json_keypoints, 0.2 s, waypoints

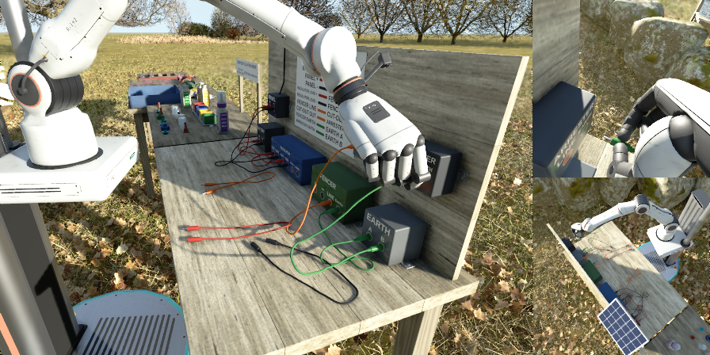R 823 -251 218, 31 13 -94, 30 -95 -3, 0, tips 25 54 154, 26 80 156, 9 64 88, -14 61 79, -32 60 71. Base. Camera 520 -806 495, 6 91 -42, 100 -7 0
{"arm": {"points": [785.4, -266.8, 331.3, 819.5, -241.5, 218.6, 825.6, -260.6, 218.0], "thumb": [25.3, 54.2, 154.1], "index": [26.3, 79.7, 156.3], "middle": [8.9, 64.2, 87.6], "ring": [-14.3, 61.4, 78.6], "little": [-31.9, 59.6, 71.1]}, "base": [0.0, 0.0, 0.000]}

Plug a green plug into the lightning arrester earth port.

{"arm": {"points": [803.7, -259.9, 331.7, 837.9, -235.2, 218.9, 843.9, -254.3, 218.3], "thumb": [26.9, 64.5, 148.9], "index": [28.0, 69.6, 151.2], "middle": [8.8, 64.1, 87.8], "ring": [-14.4, 61.7, 77.9], "little": [-31.3, 59.6, 71.2]}, "base": [0.2, 0.1, 0.000]}
